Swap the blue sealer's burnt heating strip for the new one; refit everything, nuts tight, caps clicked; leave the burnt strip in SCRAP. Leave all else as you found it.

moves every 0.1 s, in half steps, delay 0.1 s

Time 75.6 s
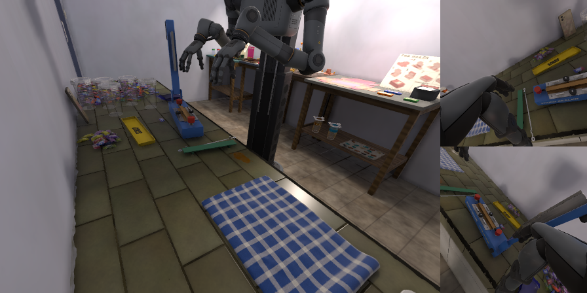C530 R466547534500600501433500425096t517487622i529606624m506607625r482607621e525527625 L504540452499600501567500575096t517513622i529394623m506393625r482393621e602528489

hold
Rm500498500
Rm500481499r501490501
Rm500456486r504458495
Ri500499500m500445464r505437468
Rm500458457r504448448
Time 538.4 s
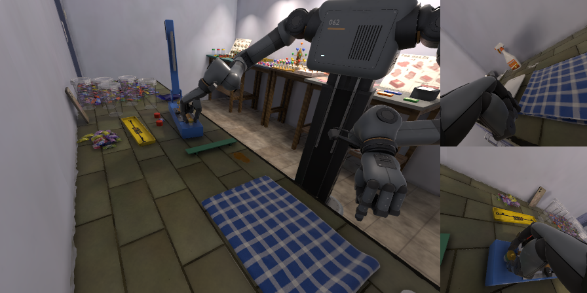C530 R473582443500600500402501520005t514532623i525562625m506544565r487541558e531535523 L578582324489594468530534589000t524456581i524453624m506456575r487459567e681545375

Rm500501498
Rt509518494r500501499
hold
R503500501502500499500
hold
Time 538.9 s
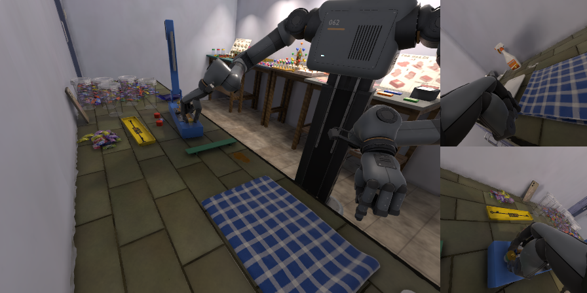C530 R473582443500600499403500525005t513532623i525562625m506545563r486543556e531535522 L578582324489594468530534589000t524456581i524453624m506456575r487459567e681545375

hold
Rt508514496i499485494
Rt503505499i500495498
Rt500499500i500501500
Rt500499500i500501500
Rt500498500i500501500
Rt500497500i500501500
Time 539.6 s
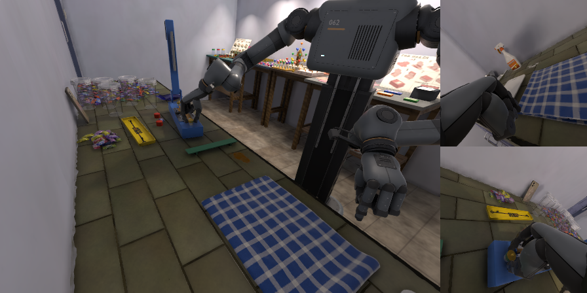C530 R473582443500600500403500525009t513530623i525565625m506545563r486543556e531535522 L578582324489594468530534589000t524456581i524453624m506456575r487459567e681545375

Rt501494500i500505500m500500502r500499502
Rt502494501m500500506r500499505
Rt503496501m500498507r500498506
Rm500499507r500498506
Rt502500500m500500505r500499505
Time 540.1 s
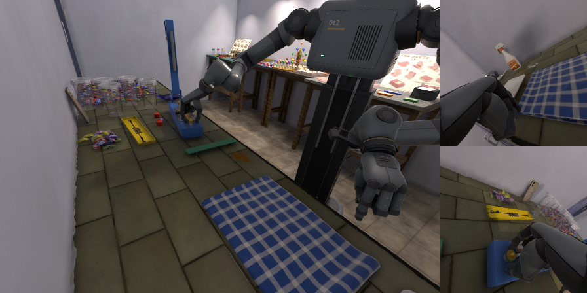C530 R473582443501600500403501525016t515524624i526570625m506543570r487541562e531535522 L578582324489594468530534589000t524456581i524453624m506456575r487459567e681545375

Rt501500500m500501504r500500504
Ri500499500
hold
Rm500500501
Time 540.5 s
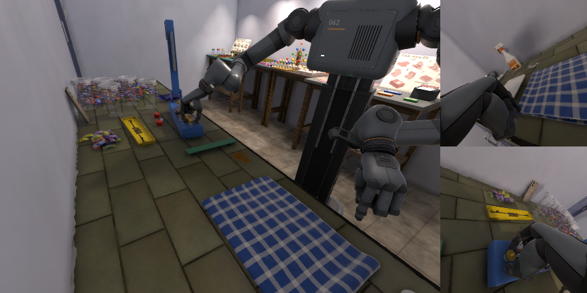C530 R473582443501600500403501525016t516524624i526569625m506544574r487540566e531535522 L578582324489594468530534589000t524456581i524453624m506456575r487459567e681545375

R500498500500498500500
R498498501500488500500
R498500501500476500500
R498500501498464501500
R499498498498454501500
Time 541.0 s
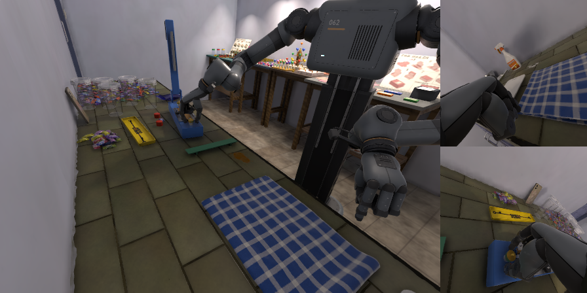C530 R473582443501600500401501516016t516524624i525569625m506544575r487540566e531534524 L578582324489594468530534589000t524456581i524453624m506456575r487459567e681545375

R499498498500452500500
R499498498500452500500
R497498499498450501500e497462536
R498498501498452501500t501504500i500496500
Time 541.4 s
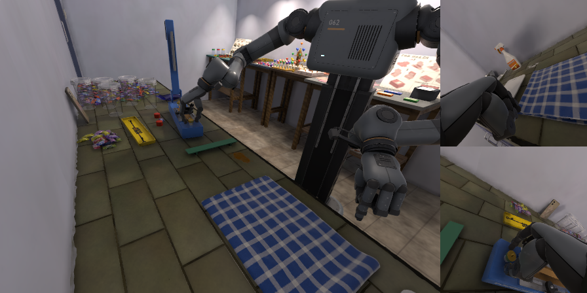C530 R472582443500600501403501477016t516524624i525569625m506544575r487540566e530527534 L578582324489594468530534589000t524456581i524453624m506456575r487459567e681545375

R498498501498460501500t500506500i499494500
R500500500500470500500i499494500
R499500498500484500500t500505500i499494500
Rt501503499i500495499
